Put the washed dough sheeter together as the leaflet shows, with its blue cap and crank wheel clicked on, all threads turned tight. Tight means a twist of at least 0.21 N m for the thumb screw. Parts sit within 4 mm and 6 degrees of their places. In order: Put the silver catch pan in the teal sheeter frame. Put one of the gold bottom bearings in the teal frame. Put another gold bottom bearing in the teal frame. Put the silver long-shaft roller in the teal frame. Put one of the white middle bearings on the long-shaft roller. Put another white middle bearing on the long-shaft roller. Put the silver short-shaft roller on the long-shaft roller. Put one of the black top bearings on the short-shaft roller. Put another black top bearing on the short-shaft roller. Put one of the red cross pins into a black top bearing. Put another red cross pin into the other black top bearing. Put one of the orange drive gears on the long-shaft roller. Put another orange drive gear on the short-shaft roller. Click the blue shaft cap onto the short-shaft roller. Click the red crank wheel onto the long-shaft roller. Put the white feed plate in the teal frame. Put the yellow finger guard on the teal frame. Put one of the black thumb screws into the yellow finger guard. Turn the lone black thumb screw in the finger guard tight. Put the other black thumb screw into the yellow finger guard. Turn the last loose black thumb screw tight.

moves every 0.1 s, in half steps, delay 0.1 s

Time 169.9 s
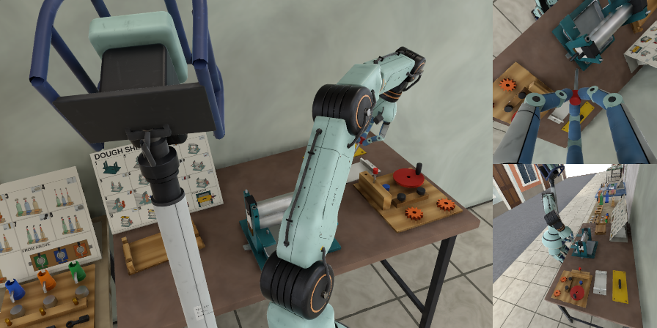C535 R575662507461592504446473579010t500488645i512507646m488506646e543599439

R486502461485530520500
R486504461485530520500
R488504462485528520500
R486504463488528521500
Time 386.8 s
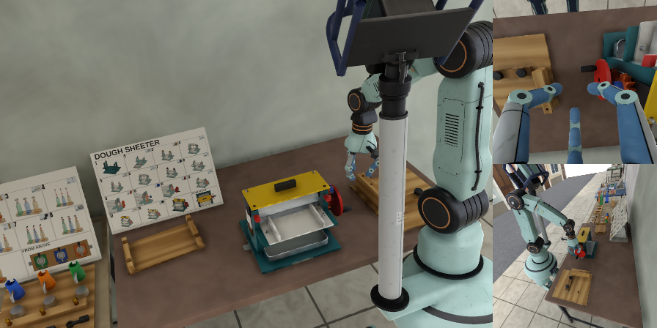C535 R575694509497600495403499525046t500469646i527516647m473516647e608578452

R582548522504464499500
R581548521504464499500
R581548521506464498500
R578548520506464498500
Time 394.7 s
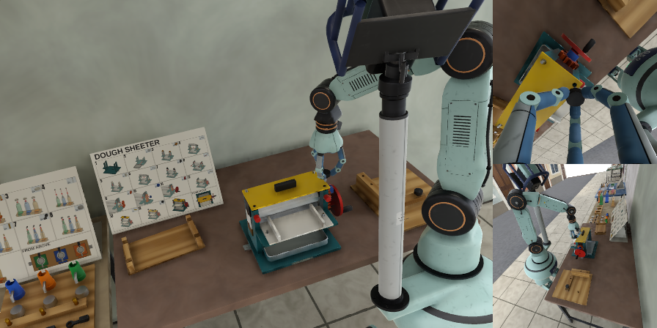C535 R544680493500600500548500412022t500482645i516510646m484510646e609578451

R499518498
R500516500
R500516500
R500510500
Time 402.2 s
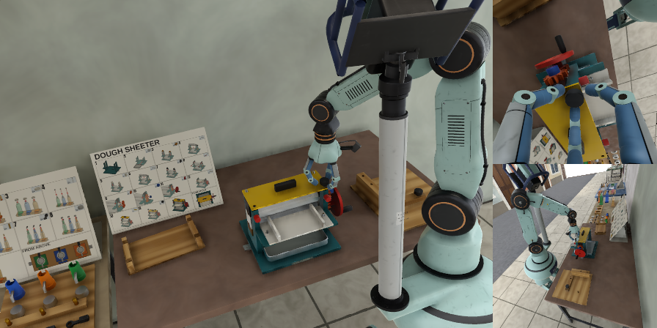C535 R543687493500600500455500411037t500474647i523513646m477513646e605578453

R500500500500398500500
R500500500498398501500
R500500500498398501500
R500500500500398500500
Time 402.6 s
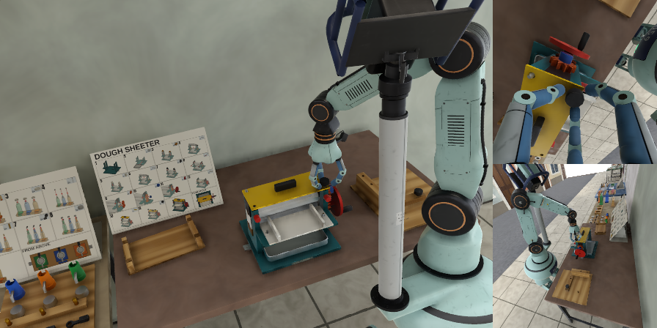C535 R543687493500600500531500405037t500474647i523513646m477513646e605578453

R500500500500422500500
R500500500500460500500
hold
hold
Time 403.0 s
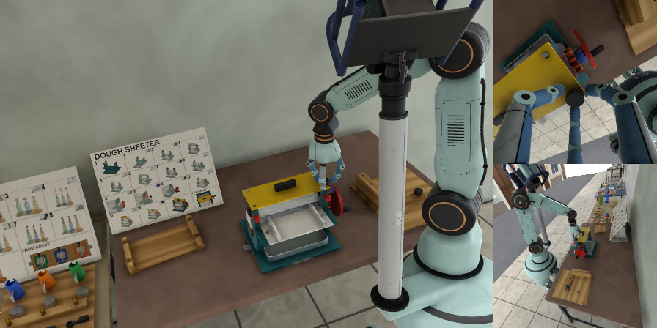C535 R543687493501600500570500429037t500474647i523513646m477513646e605578454

Rt500505500i497498500m504498500
hold
Rt500505500i497498500m504498500
Rt500505500i496498500m504498500
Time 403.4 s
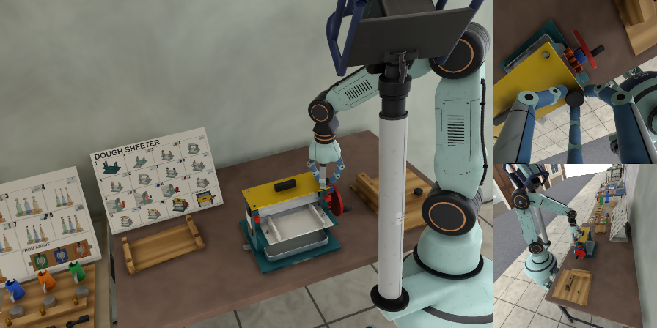C535 R543687493501600500570500428030t500478647i521512646m480512646e605578454

Rt500500499m504498500
Rt500499499i496498500m499500500
Rt500506498i495497498m505497498
Rt500515495i487492493m514492493
Rt500516494i484491491m517490491
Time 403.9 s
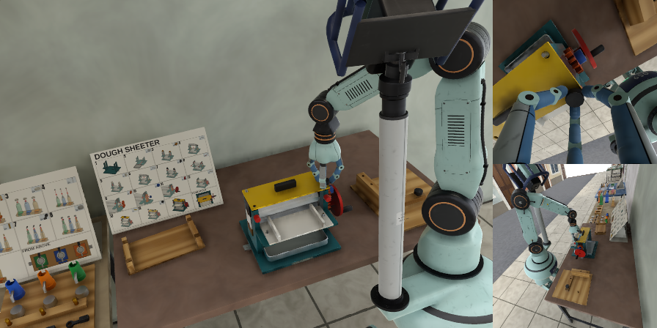C535 R543687493501600500570500428027t500479646i518511647m482511647e605578453

hold
R502500499500508500500
R502500499500544500500
R500500500500580500500t500515493i484490491m517489490
R500500500500598500500t500517492i482489489m519487488
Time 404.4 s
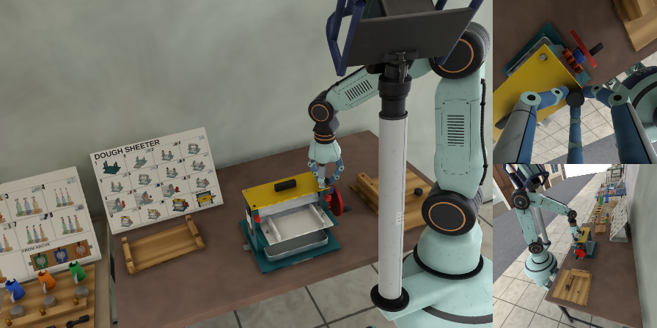C535 R543687493500600500559500419024t500481646i518510646m483511646e605578453

R502500499500604500500t500519491i479488487m521486487
R502500499500604500500t500520490i478487486m522485486
R500500500500602500500i479487487
R500500500500602497500
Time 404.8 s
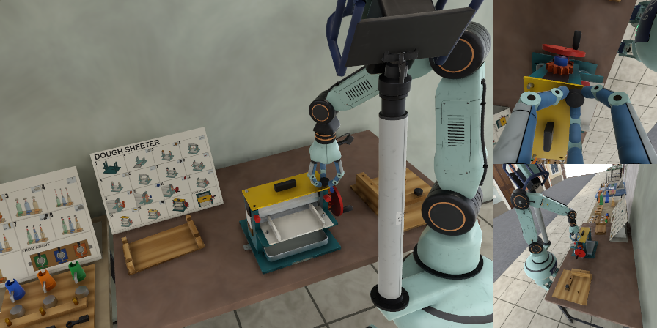C535 R543687493500600500487500401023t500481646i517510646m483510646e605578453

R499500498499602498500
R499500498500602500500
R502500499500604500500
R502500499500602500500
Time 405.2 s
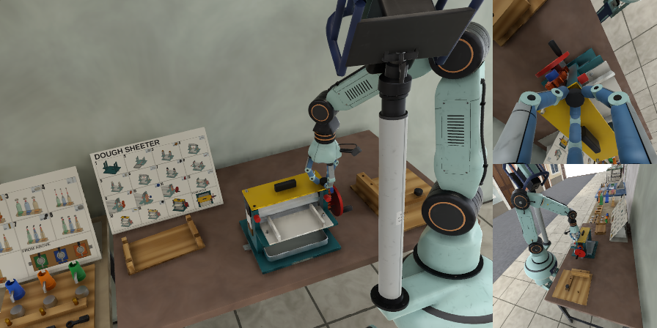C535 R543687493500600500428500431023t500481646i517510646m484510646e605578453

R499500498500602500500
R499500498500602500500
R499500498500602500500
R499500498500604500500
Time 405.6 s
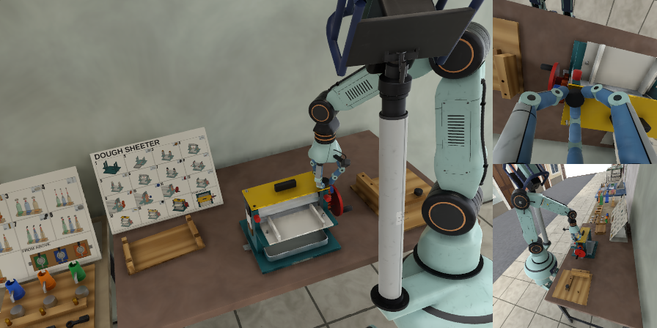C535 R543687493500600500401500510023t500481646i517510646m484510646e605578453

R499500498500604500500
R499500498500604500500
R499500498500602500500
R500500500500602500500
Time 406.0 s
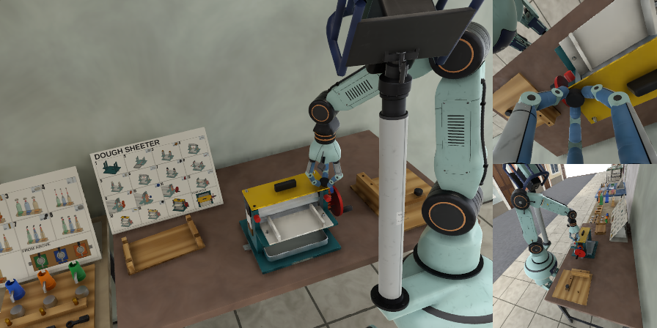C535 R543687493500600500436500577023t500481646i517510646m484510646e605578454

R500500500500602500500
R499500498500604500500m521484486
R499500498502602499500
R500500500502602499500
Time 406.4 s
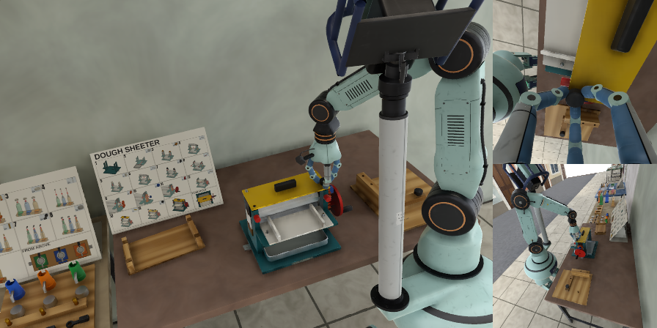C535 R543687493500600500508500600023t500481646i517510646m484510646e605578454

R500500500500602500500
R500500500500602500500
R500500500502602499500
R500500500502602499500
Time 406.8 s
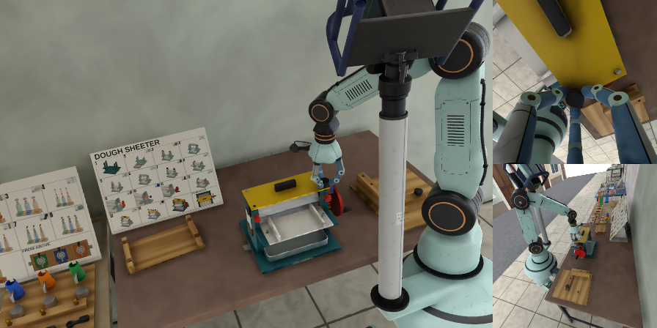C535 R543687493500600500576500565023t500481646i517510646m484510646e605578454

R500500500500604500500
R500500500500602500500
R500500500502594499500
R500500500502560499500
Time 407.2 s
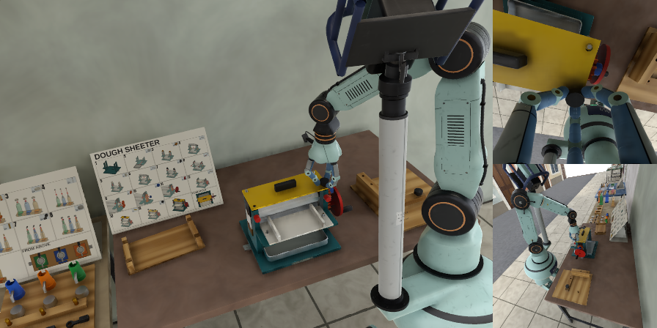C535 R543687493500600500600500494023t500481646i517510646m484510646e605578454

R500500500500522500500
hold
hold
Rt500510496i489493494m511491494
